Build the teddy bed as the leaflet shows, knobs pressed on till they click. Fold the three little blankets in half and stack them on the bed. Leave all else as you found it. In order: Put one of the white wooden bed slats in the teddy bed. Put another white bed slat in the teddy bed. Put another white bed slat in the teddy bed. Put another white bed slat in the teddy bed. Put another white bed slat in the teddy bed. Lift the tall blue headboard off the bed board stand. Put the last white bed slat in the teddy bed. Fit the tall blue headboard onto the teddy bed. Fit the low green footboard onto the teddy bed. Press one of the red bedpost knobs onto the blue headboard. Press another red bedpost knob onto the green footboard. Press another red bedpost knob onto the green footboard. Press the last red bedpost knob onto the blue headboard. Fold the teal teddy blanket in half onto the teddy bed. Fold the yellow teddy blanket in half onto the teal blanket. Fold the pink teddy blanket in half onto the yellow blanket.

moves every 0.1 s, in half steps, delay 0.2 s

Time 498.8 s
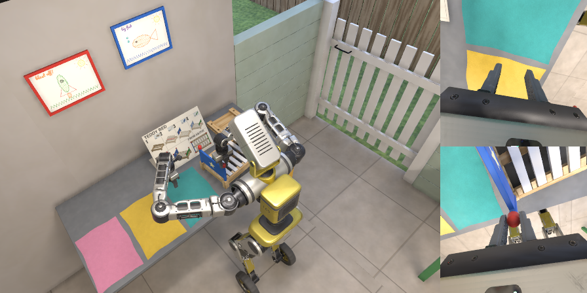C548 R476850519500600500584500554023e532790564 L406850492500600499563500423045e410800420

R500502500
R500506500
R500508500
R500506500
R500508500
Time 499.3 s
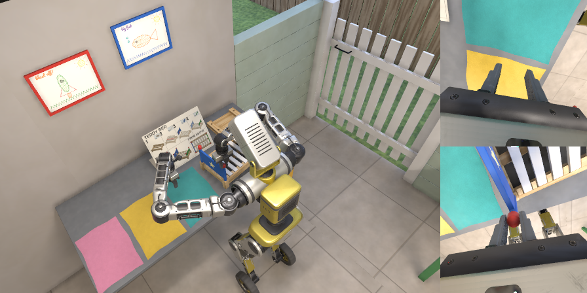C548 R476851519500600500584500554023e532790564 L406850492500600499563500423045e410800420

R500510500
R500514500
R502516501
R502518501
R500520500
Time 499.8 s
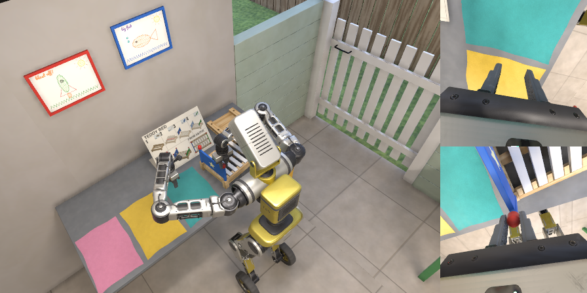C548 R476851519500600500584500554023e532791564 L406850492500600500563500423045e410800420

R502522501
R502524501
hold
hold
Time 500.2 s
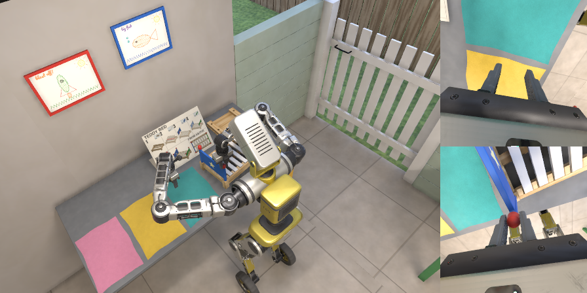C548 R476852519499600500585501553023e532791564 L407850492500600500563500423045e410800420

hold
R502514501
R502510501
R502506501
R500502500
R500498500
R500494500
R500490500
